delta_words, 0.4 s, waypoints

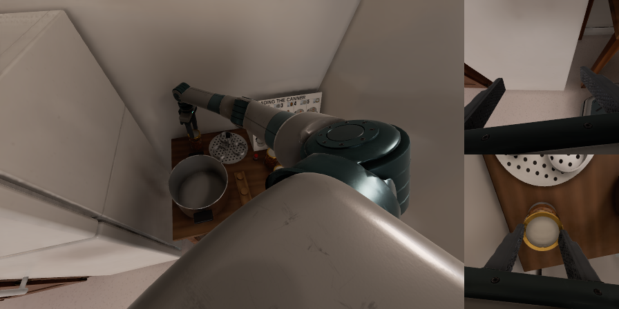R -219 738 657, 0 100 0, -18 0 -98, 58. L -450 716 -147, -24 75 62, 94 0 35, 128. Base. Head -44 56. Camera 1636, 0 83 56, 100 0 0

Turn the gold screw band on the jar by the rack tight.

R down 13 near 1 ccw 16 L right 0 B500500500
